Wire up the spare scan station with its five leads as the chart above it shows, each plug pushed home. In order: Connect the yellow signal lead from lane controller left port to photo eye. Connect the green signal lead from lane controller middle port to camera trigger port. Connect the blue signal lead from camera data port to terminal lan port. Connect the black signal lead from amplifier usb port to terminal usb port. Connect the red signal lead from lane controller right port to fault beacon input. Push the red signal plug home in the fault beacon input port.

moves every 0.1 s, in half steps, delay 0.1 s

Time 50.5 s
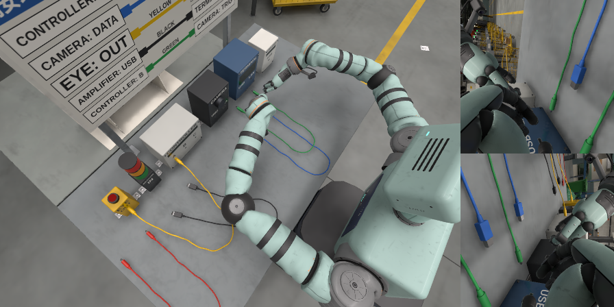C568 R543681398456582537435500424015t514520590i515558591m505536562e645661391 L526681376456582537435500424015t514480590i514442592m505463562e510651273

R491516507 L491514507
R484528511 L483528513
R476540516 L474540520
R474548520 L471548522
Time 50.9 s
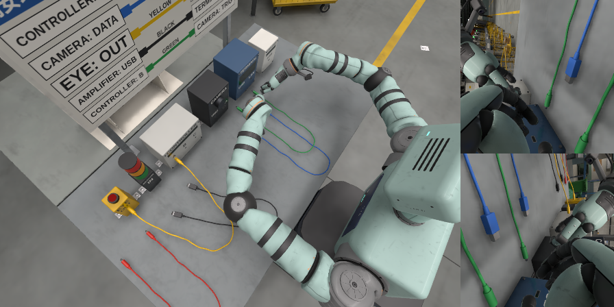C568 R539688401456582537435500424015t514520590i515558591m505536562e641665391 L522688380457582537435500424015t514480590i514442592m505463562e512655275

R477552519 L473550521
R483550513 L482548515
R490544506 L489544507
R496534500 L495534501
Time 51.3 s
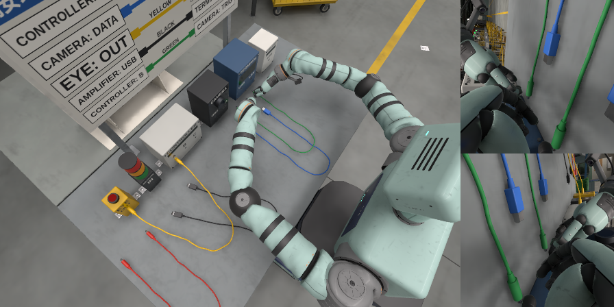C568 R535698405456582537435500424015t514520590i515558591m505536562e638670389 L517698384457582537435500424015t514480590i514442592m505463562e515660278

R499524497 L501526498
R501514498 L502516497
R501506498 L500506496
L500500496
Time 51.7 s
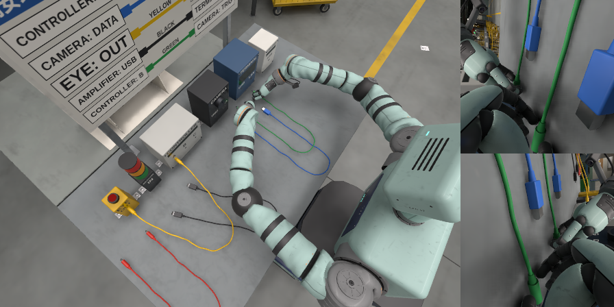C568 R535704405456582537435500424015t514520590i515558591m505536562e637674388 L517704384456582537435500424015t514480590i514442591m505463562e517664278

hold
R501498498
hold
Rt500502500i500497500 Lt500498500i500503500
Rt500505500i500495500 Lt501495500i501505500
hold
